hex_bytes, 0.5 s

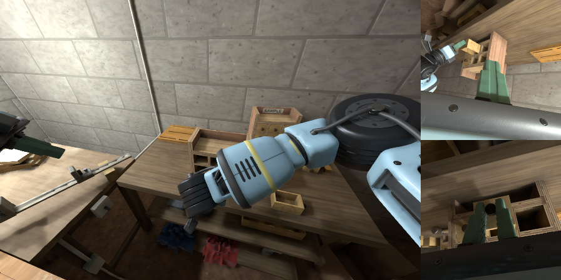R 5 424 300, 15 79 60, -97 0 24, 15. L -380 222 268, 65 71 27, -38 0 92, 0. Base. Head -1 35. Camera 1328, 0 57 82, 100 0 0

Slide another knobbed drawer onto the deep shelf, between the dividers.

7887FF861800800800E37800800800800800800FFF800800800800800
